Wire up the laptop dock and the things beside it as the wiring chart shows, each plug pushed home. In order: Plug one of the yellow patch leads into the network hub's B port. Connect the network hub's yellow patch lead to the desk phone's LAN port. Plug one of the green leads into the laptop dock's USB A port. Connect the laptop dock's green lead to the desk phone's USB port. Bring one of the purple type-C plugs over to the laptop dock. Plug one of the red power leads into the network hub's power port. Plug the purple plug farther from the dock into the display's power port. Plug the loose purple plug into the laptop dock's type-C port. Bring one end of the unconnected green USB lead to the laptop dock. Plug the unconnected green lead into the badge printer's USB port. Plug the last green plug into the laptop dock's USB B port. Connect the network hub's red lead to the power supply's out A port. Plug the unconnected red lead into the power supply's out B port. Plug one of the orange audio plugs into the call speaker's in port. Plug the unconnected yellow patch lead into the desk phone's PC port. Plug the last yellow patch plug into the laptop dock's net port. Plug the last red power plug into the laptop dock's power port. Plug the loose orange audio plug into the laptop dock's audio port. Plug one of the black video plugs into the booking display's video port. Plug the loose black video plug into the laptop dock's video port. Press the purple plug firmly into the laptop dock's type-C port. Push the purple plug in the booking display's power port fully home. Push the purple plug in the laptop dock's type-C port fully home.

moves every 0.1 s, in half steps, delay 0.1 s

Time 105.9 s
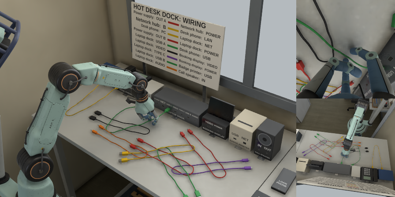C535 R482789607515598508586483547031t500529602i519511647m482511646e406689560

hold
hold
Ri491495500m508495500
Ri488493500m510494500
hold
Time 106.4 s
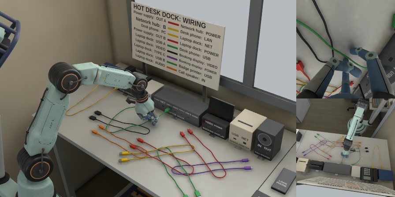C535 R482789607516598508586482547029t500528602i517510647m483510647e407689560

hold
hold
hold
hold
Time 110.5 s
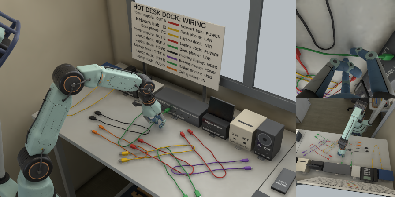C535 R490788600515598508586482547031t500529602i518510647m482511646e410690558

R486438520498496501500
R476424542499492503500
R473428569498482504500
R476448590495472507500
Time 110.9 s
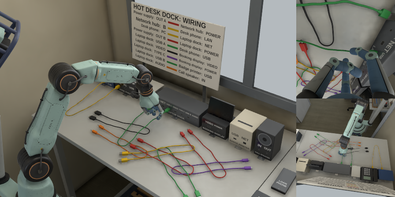C535 R487775605514599509585483550031t500529602i518510647m482511646e406688558

R480474604495466507500
R480496609495466507500
R483522591496474505500
R487542570498482504500
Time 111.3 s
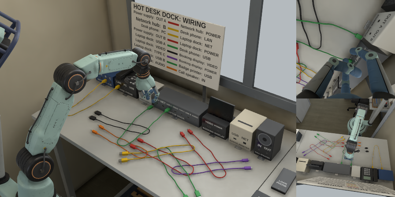C535 R482768626508599507571490569031t500528602i518510647m482511646e411695567

R492542542
R498530517
R499516503
hold
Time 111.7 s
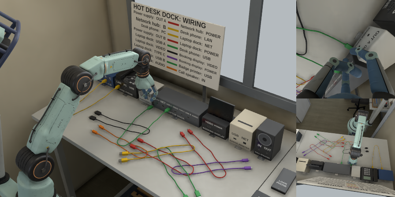C535 R480776637505600506566492575031t500529602i518510647m482511646e414702574

R500500500
hold
hold
hold
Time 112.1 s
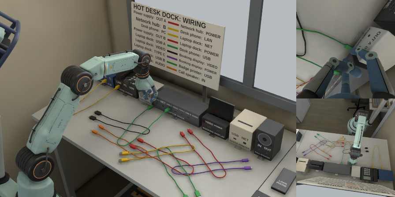C535 R480776637505600506566492575031t500528602i518510647m482511646e414702574

R500502500
R500506500
R500510500502500499500
R500512500
R500510500
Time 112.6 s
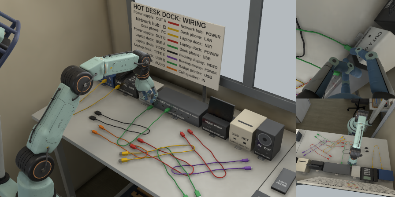C535 R480778637506600507566491575031t500529602i518510647m482511646e414702574

R500510500501502497500
R498510501
R498510501502502499500
R500510500
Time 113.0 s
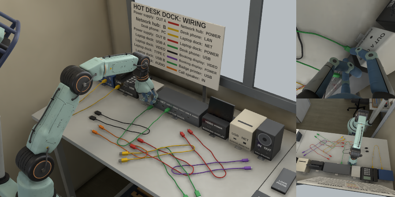C535 R480780637507599508566490574031t500528602i518510647m482511646e414701574

R500508500502500499500
R500510500
R500510500502502499500
R500510500
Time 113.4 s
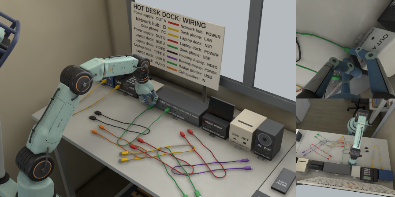C535 R480782637508599509567488574031t500528602i518510647m482511646e413701574

R500508500
R500510500501502497500
R500510500
R498510501502500499500
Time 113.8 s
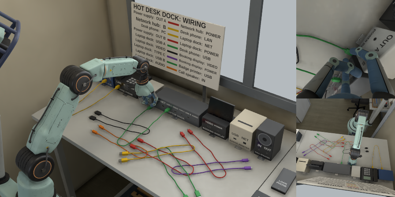C535 R480785637509599509568487572031t500529602i518510647m482511646e413701574

R501510502502500499500
R500510500
R500510500
R500512500
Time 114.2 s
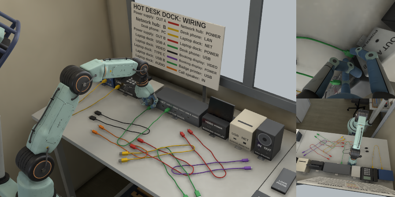C535 R480787637510599510568486572031t500528602i518510647m482511646e413701574

R500512500
R500510500
R500510500
R500510500
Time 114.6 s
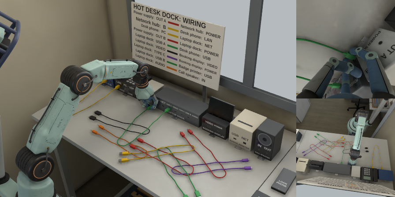C535 R480789637510599510568486572031t500529602i518510647m482511646e414702574

R500500500
hold
hold
hold
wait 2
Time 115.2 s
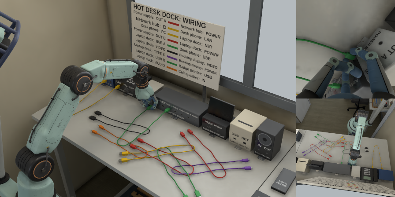C535 R480789637510599510568486572031t500529602i518510647m482511646e414702574

R500498500i500500499
hold
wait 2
Ri492496501m508495500
hold
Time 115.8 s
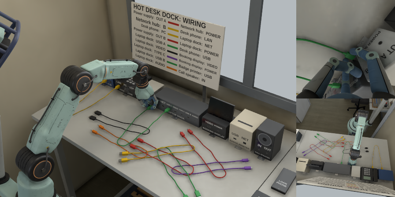C535 R480789637510599510568486572030t500528602i518510646m482510646e414702574

hold
Ri491495498m509496498
Ri487493496m513495497
Ri484493494m517494495
Ri481493491m520494492
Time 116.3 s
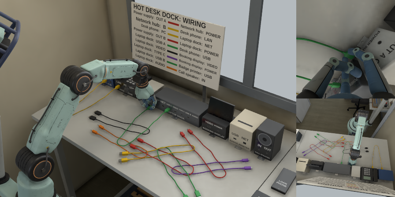C535 R480788637510599510568486572023t500528602i514506649m486506649e414701574

Ri479494488m522495488
Ri478497488m522498488
hold
hold
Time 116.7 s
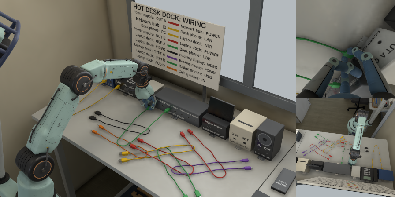C535 R480788637510599510568486572022t500529602i514504648m487504648e414701574

hold
R495486496
R489468490
R478440485
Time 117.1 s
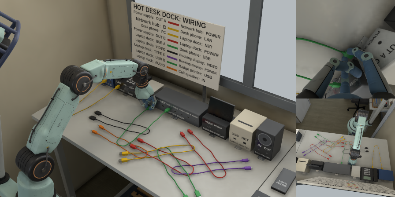C535 R480788637510599510568486572022t500528602i514504648m487504648e413701574

R465422483
R445420493500498500500
R428434507
R420458530500496500500
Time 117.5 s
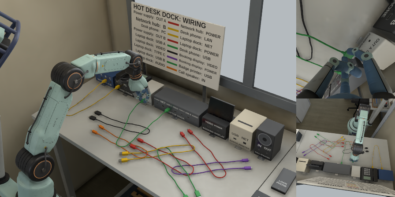C535 R472772634510599511567486573022t500528602i514504648m487504648e405693568

R424480551
R454508564499498503500
R487528561
R507532544
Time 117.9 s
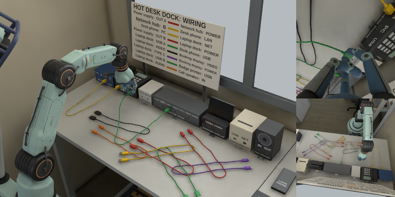C535 R457767644510599510566486574022t500528602i514504648m487505648e400691569

R510520522
R507508508
hold
hold
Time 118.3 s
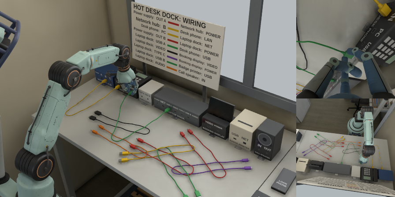C535 R458772650509599510566486574022t500529602i514504648m487505648e403695574

hold
hold
R494506506502498499500
R486514513501498497500
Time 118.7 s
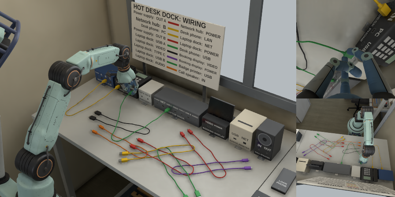C535 R458772650509599511566486574022t500528602i514504648m487505648e403695574

R479520519500498496500
R476524526501496495500
R479528528501494495500
R485528525501494497500
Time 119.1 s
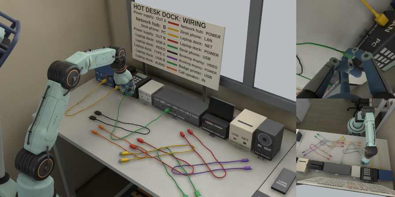C535 R454777655512599511563483576022t500529602i514504648m487505648e401696576

R493522520501498497500
R500512512
R501506506
R501502502
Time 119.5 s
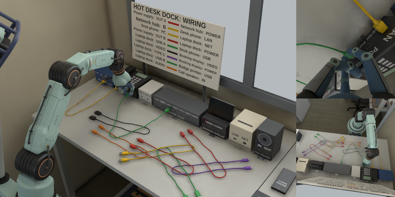C535 R453781659514598512562482577022t500528602i514504648m487505648e401698579

hold
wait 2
R501500502503500501500
R504500502504500502500
R505498504504500502500
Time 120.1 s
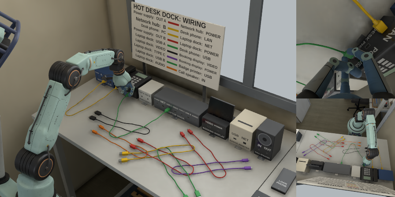C535 R453781659513598513562482577022t500529602i514504648m487505648e402698579

R505500504
R505500504
R506500506
R506500506
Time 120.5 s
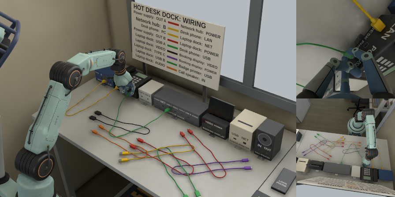C535 R454781660512598514562481576022t500528602i514504648m487504648e402699579

R500500500
hold
hold
hold
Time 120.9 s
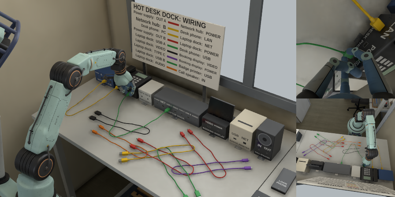C535 R454781660512598514562481576021t500528602i514503647m487504648e402699579

hold
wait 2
R501502497
R502502499
R504500502502500499500
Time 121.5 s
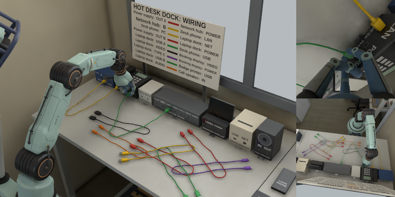C535 R454781660512598514562481576021t500529602i514503647m487504648e402699579

R503500505
R503500505502500499500
R505502504502494499500
R506502503502486496500
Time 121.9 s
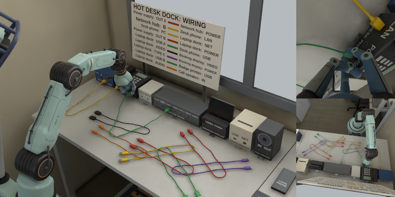C535 R455781660513598515561480576021t500528602i514502647m486504648e403699579

R509500504502484496500
R507500505502486499500
R503502505502498499500
R500502507503510498500
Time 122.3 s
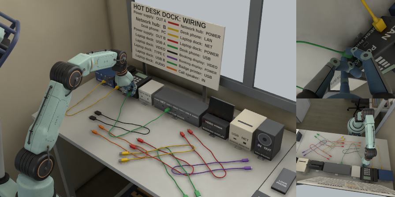C535 R456781660513598518553478582021t500528602i513500646m486502647e403699579

R498500508503514498500
R499502505502516499500
R500502507502516499500
R500502507502516499500
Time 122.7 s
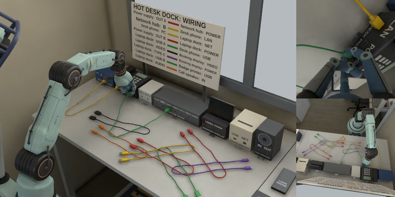C535 R455781661516597517562477575021t500529602i513500646m486502647e402698579

R500502507502516499500
R500502507500514500500
R501502506500502500500
R502502503500490500500
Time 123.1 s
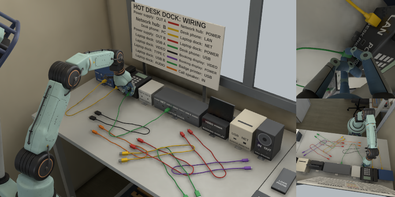C535 R455781661518597516569476569021t500528602i513499646m486502647e401698579

R505500501500486500500
R505502501500484500500
R504502502502484499500
R505502501502484499500
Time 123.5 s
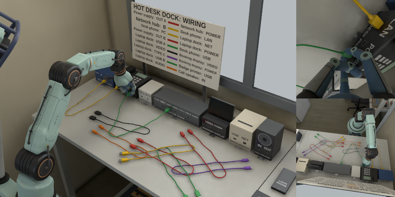C535 R455781661516597518561476576021t500529602i513499646m486502647e402698579

R505500501500484500500
R504502502500486500500
R502502503500496500500
R500502507501508502500
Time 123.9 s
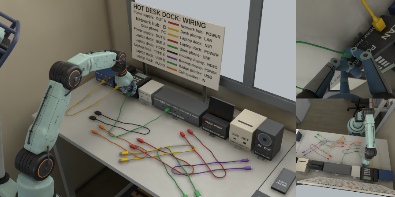C535 R456781661514597519553476581021t500528602i513499646m486502647e402698578

R498502508501514502500
R500500507502516499500
hold
R500502504
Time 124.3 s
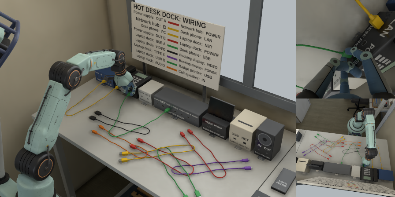C535 R455781661516597518561476576021t500529602i513499646m486502647e402698579

R500502504500500500500
hold
hold
R503502505500494500500
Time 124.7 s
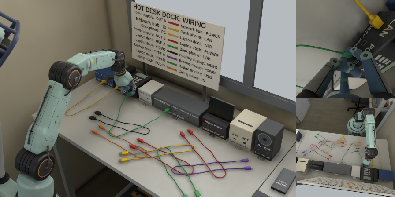C535 R455781661516597518561476576021t500529602i513499646m486502647e402698579

R506502506500488500500
R506502506500484500500
R506502506502484499500
R504502507502496499500
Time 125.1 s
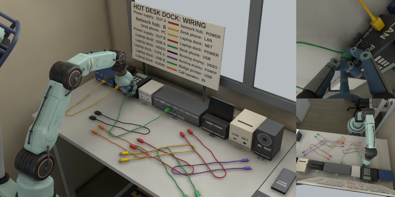C535 R456781661514597519554476581021t500528602i512499646m486501647e403698579

R501502509500510500500
R497502511500516500500
R497502511502516499500
R497502511503516501500
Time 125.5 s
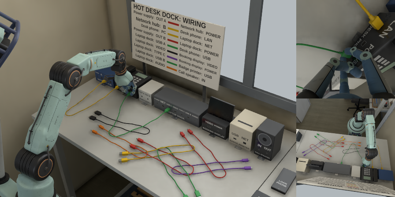C535 R456781662516597518559476577021t500529602i512498645m485500647e402698579

R499502510501516502500
R499504510500516500500
R499504510502512499500
R500502507502502499500
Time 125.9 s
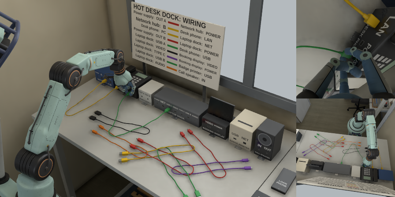C535 R455781663517597516568476569021t500528602i512499645m485500647e402699580

R503502505500490500500i497513501m509511499
R505502504500484500500i495520502m512516498
R506502503502484499500i495521501m513516497
R504500500500484500500i488515498m516514495
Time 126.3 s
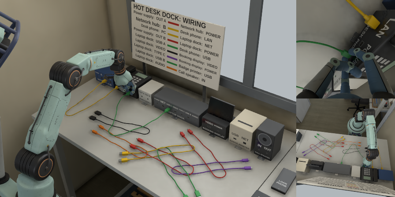C535 R455782663516597517563476574025t500529602i515511649m486508648e402699580

R505500501500484500500i484508495m519509493
R506500503502484499500m520504493
R507500505502486499500
R504500507500496500500m502495499
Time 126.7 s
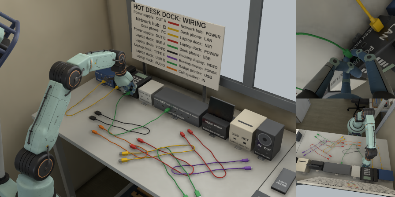C535 R455782662515597519554476580028t500529602i516517650m489509647e402698579

R502500508500508500500m501493498
R501500509500514500500m502492497
R503500505500516500500m507494495
Rm511498494
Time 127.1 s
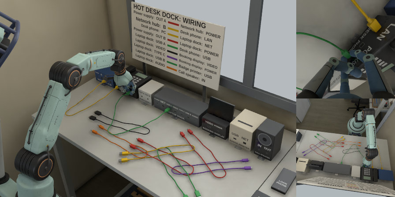C535 R455781663516597519558476578025t500529602i512514649m485502647e402698579

R505502501500506500500m514503494
hold
hold
Rm503510503
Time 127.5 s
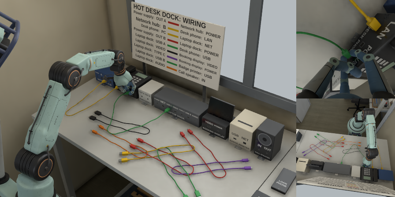C535 R455782663516597519560475576023t500528602i513514649m488501645e402698579

Rm504514504
Rm506518503
Rm511517500
Rm516511495
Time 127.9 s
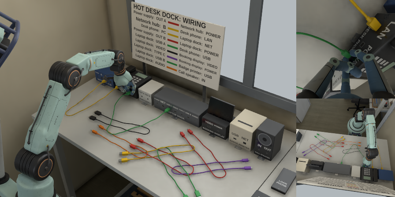C535 R455782662516597518560476576028t500528602i513514649m484511651e402698579

Rm519506493
hold
hold
R505500504
R504500502
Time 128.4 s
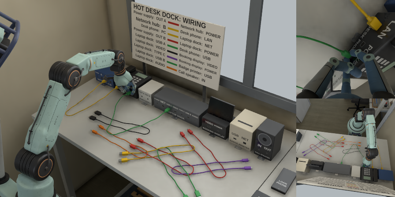C535 R455782662516597518561476575028t500529602i513514649m486512651e402698579

R503500501
R503500501
R503500501
hold
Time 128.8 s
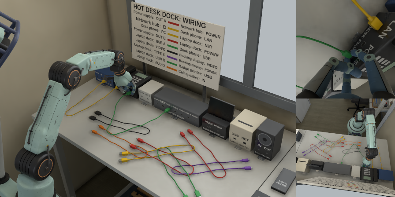C535 R455782662516597518561476575030t500528602i514516649m487514650e402698579

hold
Ri499496496m498499497
Ri515490497m482494498
Ri521489496m480491497
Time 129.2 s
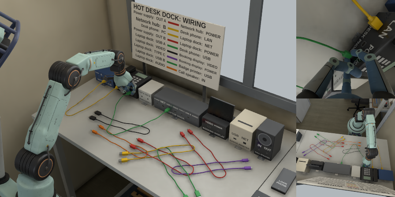C535 R455782662516597518561476575030t500529602i515514648m485513649e402698579

Ri512492497m484494496
Ri496501500m503501498
Ri489505501m511504500
Ri490505501m512504501
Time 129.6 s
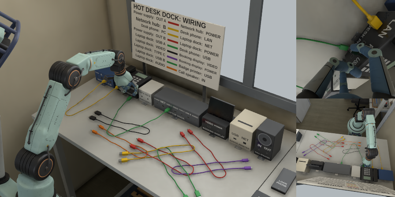C535 R455782662516597518561476575040t500528602i526507646m472508646e402698579

hold
hold
hold
R499502498499498503500
R498504497496496505500
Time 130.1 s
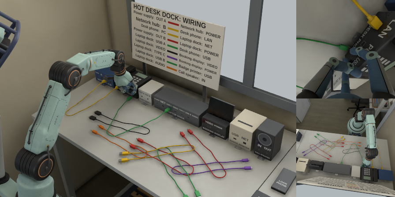C535 R455782662516597518561476575031t500529602i519510646m481510647e402698579

R498508497494496506500
R495508496494496506500
R497508495493496504500
R497508495493496504500
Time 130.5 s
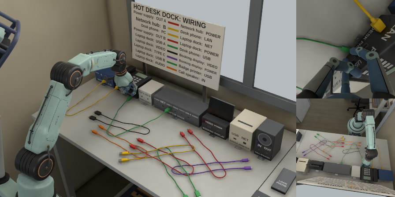C535 R454783661512598515560481578031t500528602i519510646m481510647e403699580

R497510495492496507500
R497510495492494507500
R495508496494494506500
R495508496494496506500
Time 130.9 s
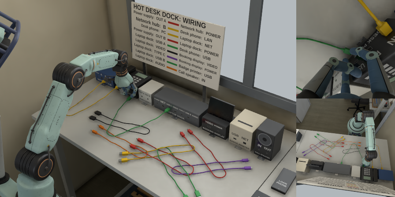C535 R454785660507599510557487581031t500528602i519510646m481510647e404702582

R498508497495496503500
R499510498
R498512501
R500512500
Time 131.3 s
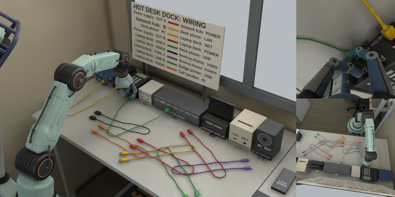C535 R453787659505600507555491583031t500529602i519510646m481510647e405703583

R500510500
R500510500
R500512500
R500500500
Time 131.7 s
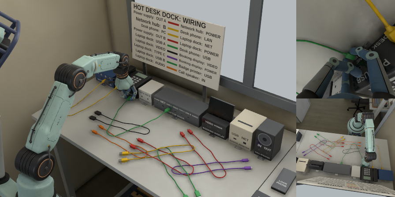C535 R453789659505600507555491583031t500528602i519510646m481510647e405704584

Ri499500501m500501501
hold
hold
Rm501501500
Ri499500499m501501499
